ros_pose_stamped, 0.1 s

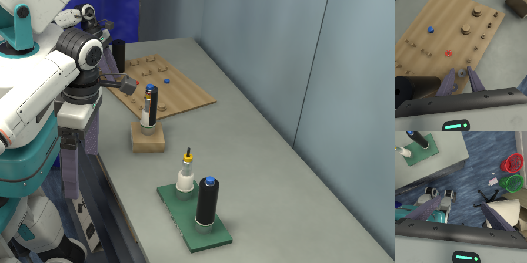R 300 -279 1152, 0 0 -100, 0 -100 0, 128. L 134 700 795, 45 -8 -89, -17 -98 0, 39. Base. Camera 557 -1138 1864, -4 83 -56, 99 12 10
right_pose: {position: {x: 0.3001, y: -0.2794, z: 1.1516}, orientation: {x: -1.000, y: 0.000, z: 0.000, w: 0.001}}
right_gripper: {position: 0.1280}
left_pose: {position: {x: 0.1339, y: 0.7000, z: 0.7952}, orientation: {x: 0.969, y: -0.085, z: 0.232, w: 0.020}}
left_gripper: {position: 0.0394}
base: {forward: 0.0000, left: 0.0000, turn_left: 0.000}

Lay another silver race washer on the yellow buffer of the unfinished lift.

right_pose: {position: {x: 0.3002, y: -0.2793, z: 1.1516}, orientation: {x: -1.000, y: 0.000, z: 0.000, w: 0.001}}
left_pose: {position: {x: 0.1335, y: 0.6997, z: 0.7904}, orientation: {x: 0.969, y: -0.084, z: 0.233, w: 0.020}}
